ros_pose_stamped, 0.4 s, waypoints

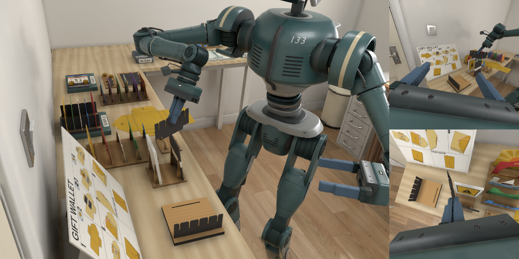R 425 -169 239, 49 -1 -87, -7 -100 -4, 1. L 469 318 315, 35 -93 -7, -92 -33 -19, 110. Base. Camera 1110 450 773, -67 -52 -53, -63 77 5
right_pose: {position: {x: 0.4251, y: -0.1691, z: 0.2392}, orientation: {x: -0.966, y: 0.039, z: -0.255, w: 0.008}}
right_gripper: {position: 0.0014}
left_pose: {position: {x: 0.4689, y: 0.3178, z: 0.3148}, orientation: {x: 0.559, y: -0.471, z: 0.595, w: 0.333}}
left_gripper: {position: 0.1100}
base: {forward: 0.0000, left: 0.0000, turn_left: 0.000}

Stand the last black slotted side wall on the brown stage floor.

right_pose: {position: {x: 0.4872, y: -0.0600, z: 0.1619}, orientation: {x: -0.935, y: 0.237, z: -0.255, w: -0.064}}
right_gripper: {position: 0.0003}
left_pose: {position: {x: 0.4688, y: 0.3179, z: 0.3148}, orientation: {x: 0.559, y: -0.471, z: 0.595, w: 0.333}}
base: {forward: -0.0001, left: 0.0002, turn_left: 0.000}
